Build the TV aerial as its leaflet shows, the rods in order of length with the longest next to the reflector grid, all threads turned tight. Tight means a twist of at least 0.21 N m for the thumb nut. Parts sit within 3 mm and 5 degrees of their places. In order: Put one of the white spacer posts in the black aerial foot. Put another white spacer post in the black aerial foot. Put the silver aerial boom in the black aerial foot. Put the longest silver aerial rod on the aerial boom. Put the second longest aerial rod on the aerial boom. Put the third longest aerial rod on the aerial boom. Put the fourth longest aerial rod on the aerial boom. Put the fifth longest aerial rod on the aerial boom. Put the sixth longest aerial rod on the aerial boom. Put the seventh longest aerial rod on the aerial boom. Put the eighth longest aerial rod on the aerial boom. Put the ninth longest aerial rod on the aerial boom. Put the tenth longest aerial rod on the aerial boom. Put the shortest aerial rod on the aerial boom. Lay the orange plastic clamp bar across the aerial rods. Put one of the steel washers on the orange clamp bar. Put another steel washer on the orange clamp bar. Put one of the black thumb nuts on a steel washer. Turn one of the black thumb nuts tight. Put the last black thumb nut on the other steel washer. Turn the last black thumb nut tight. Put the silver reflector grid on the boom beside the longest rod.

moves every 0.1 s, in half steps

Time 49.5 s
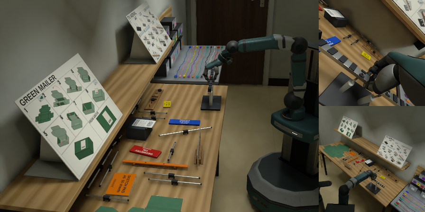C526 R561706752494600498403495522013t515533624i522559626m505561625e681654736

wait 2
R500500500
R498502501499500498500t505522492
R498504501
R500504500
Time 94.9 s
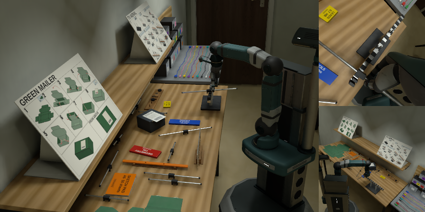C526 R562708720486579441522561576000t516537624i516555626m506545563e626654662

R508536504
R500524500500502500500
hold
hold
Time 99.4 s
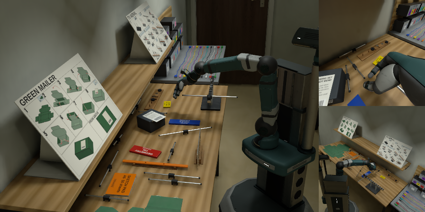C526 R503715718446578469472518594004t515533624i516561625m506543574e619654666

R393576492512496547500
R412578494511498541500
R432574495508498533500
R456564498504500524500
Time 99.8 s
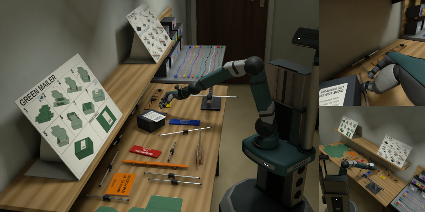C526 R484730717427563473467502594004t515533624i516561625m506543574e604657673

R478556500
R493538500
R500518500
hold
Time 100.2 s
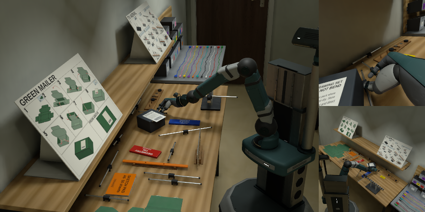C526 R481738717424559474467500594004t515533624i516561625m506543574e598659675

hold
hold
Rt500505500i500496500
hold
Rt500505500i501496500
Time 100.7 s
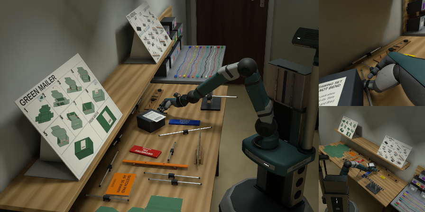C526 R481738717424559474467500594000t515537624i516558625m506543574e598659675

Rt500505500i501495500
Rt500505500
Rt500505500i500495500
R497500495t500502499i500498499
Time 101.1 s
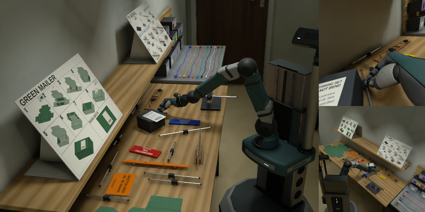C526 R481738717424559474467500594000t515541625i516554626m506543574e598659675

R491500489500498500500t501508497i501492497m500500499
R483502485500496500500m500500497
R480502485t500505499i500496499
R478500486498498501500m500500497
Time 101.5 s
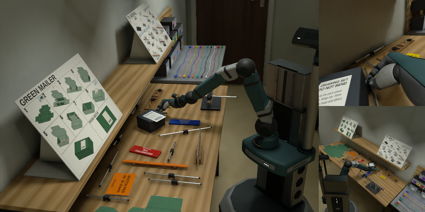C526 R478738715424559472465500594000t514543624i516554626m507543571e596660675

R479498487495498503500i501496499m500500497
R472502487495500503500t503507497i502490496
R471506488495500503500t506511496i503484494m500500497
R468508488494500502500t508511496i503484493m500500497
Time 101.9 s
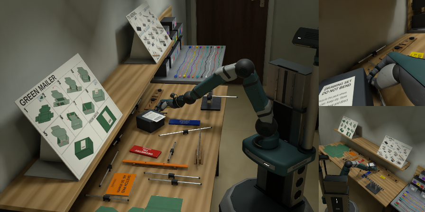C526 R475737713423556470465503594000t509547622i517553625m507544568e595660675

R467506483494498502500m500500497
R465506480495498503500t507507498i502487495m500500497
R468504478495498503500t505501500i499491497m500501498
R470502477495498503500t505500501i499492498m500500501
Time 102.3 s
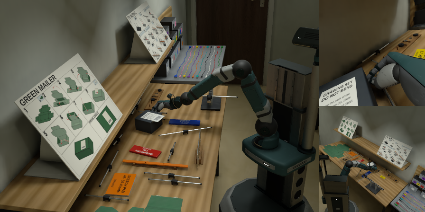C526 R470737711422554468465506594000t509550621i517554626m507544565e591662676

R469504475494498502500m500500502
R468506478494498502500i501491497m500500503
R469506475494498502500
R473506477
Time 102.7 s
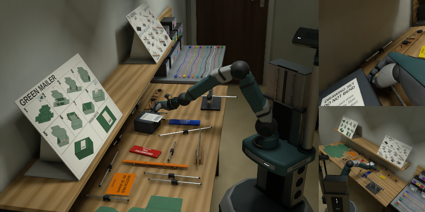C526 R466737708422552465465509593000t508552621i516555626m506545567e589663676

R481506482498498501500m500499502
hold
hold
hold
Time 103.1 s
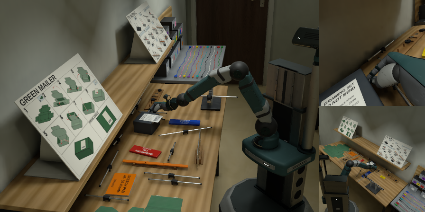C526 R464737707422551465464509593000t509551621i517555626m506544567e588663676

R501506502498502501500
R509506511497504499500
R517504518497506499500t506500500i501490496
R521500520498506501500t506504499i501491497
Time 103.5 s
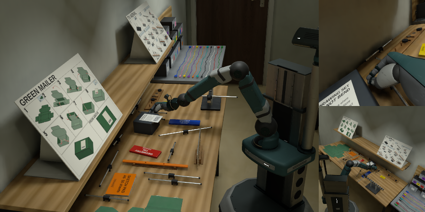C526 R466738709421551466467511594000t509546623i517552625m506544568e588663676

R524500510498504501500t506506498i501491496m500500499
R525500498t507507498i502490496m500501498
R526498492t507508498i502489496
R525500491t507509497i502488495m500501498
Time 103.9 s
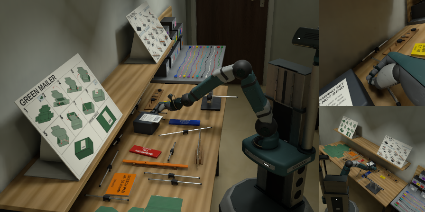C526 R472738709420550467468511594000t509547622i517551625m506544567e592661675

R520500487t507506499i501491497m500500497
R513500484500498500500t506499500i500498499m500500497
R500500478498498501500t506498500i501499500m500500499
R488500479498496501500m500500502
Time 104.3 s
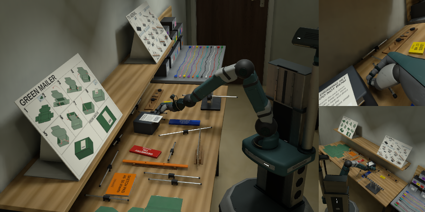C526 R473738706420550465467512594000t510545622i518552626m506545564e594660674

R481502479497496499500m500499503
R479500480496498501500t504500500m500499503
R477500477497498502500t505503499i501493497
R474502476497496502500t507504499i502488495m500501500
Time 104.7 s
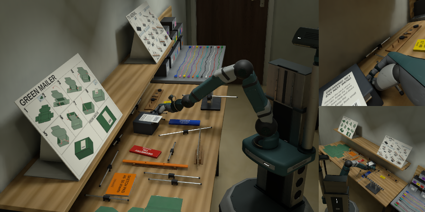C526 R471738703421548463465513593000t508551619i518554626m506544567e593661674

R471502474497496502500t507498502i501493497
R471502471496496501500t506496503
R474500469496496501500i499492497m500499501
R474502469t506495503
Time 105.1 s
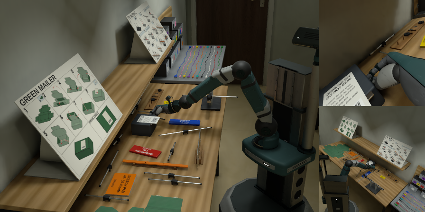C526 R467738699421547460464516592000t509553619i518555626m506545567e590662673

R473502470498494501500t506494503
R475502473t507496503i500491497m500499501
hold
hold
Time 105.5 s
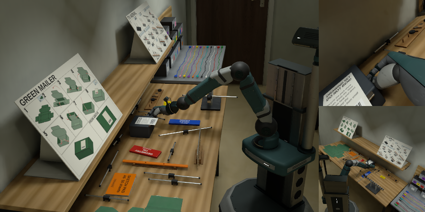C526 R464738695422547459462516591000t509553619i518555626m506544568e588662673

Ri500491497
Rt507496503m500500501
R494502499
R499502517500504500500t507493503i500496498m500500502
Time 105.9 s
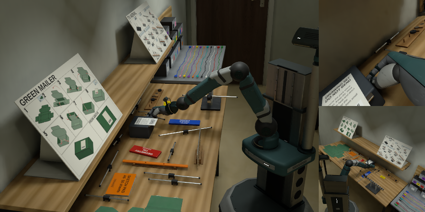C526 R463738695422547459461516591000t508550621i517552625m506544568e588663673

R507496539500506500500t507487504i499503500m500500502
R510474544500508500500t506485503i498508500m500500502
R514450532501506497500t506485503i498508501m500499505
R534442511499502484500t503492501m500500502
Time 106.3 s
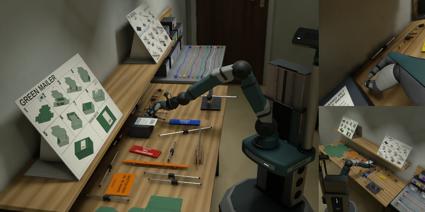C526 R465732702421548462466517592001t514535624i516559625m506544572e591662673

R563446497495500467500m500500502
R589464479494496451500i500501500m500500501
R603486467492492441500
R609502458489488437500m500500501
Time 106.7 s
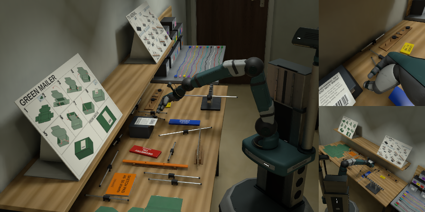C526 R485727697443570457471533590003t515533624i516560626m506544574e605656670

R608510452488486436500
R605516449488484436500
R602522451488484438500
R595528451488484443500
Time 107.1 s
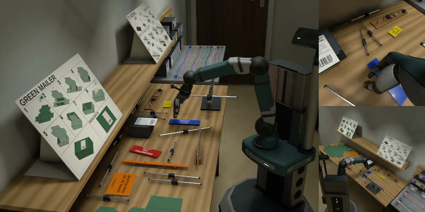C526 R508730687480582447480550584004t515533624i516560626m506544574e611655668

R586530452489484447500
R568534454491484458500
R553534460493486468500
R531532467497488481500
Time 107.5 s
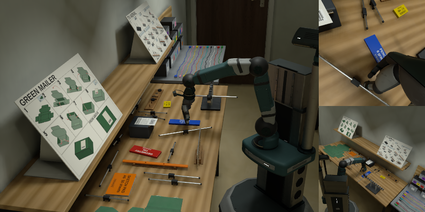C526 R522737678507580441487559579004t515533624i516560626m506544574e610655667

R515528476498492489500
R504518488
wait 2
R500500500
R502502499
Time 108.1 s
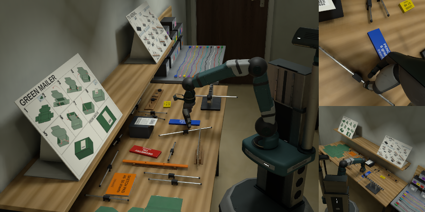C526 R523740676511580441486560579004t515533624i516560626m506544574e608656667

R502510492500498500500
R503518486500496500500
R503520483500496500500
R504518488501496502500
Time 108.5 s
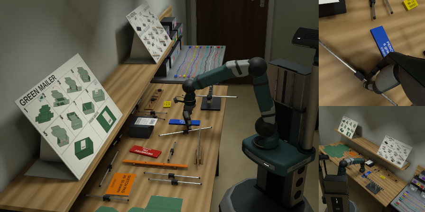C526 R524743674512580441485560578004t515533624i516560626m506544574e608656667

R502512492
R501504497
R500500500500500500500
Ri500501500
Rt500505500i500495500
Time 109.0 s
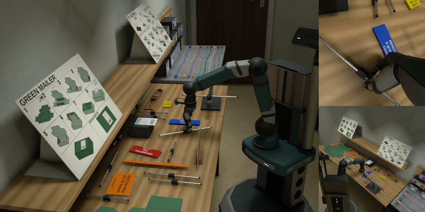C526 R524744673512580441483560578003t515533624i516560625m506544574e608656667

hold
Rt500505500i501495500
Rt500501500
Rt501505498i501494498m500500499
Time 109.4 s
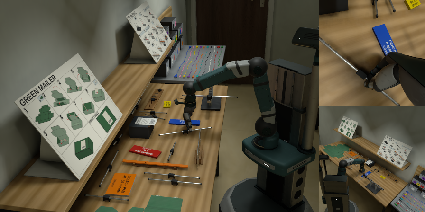C526 R524744673512580441483560578000t515536625i516557626m506544574e608656667

Rt501508497i501491497m500500497
R500496500
R502474503t500509497m500500497
R507450510m500500497
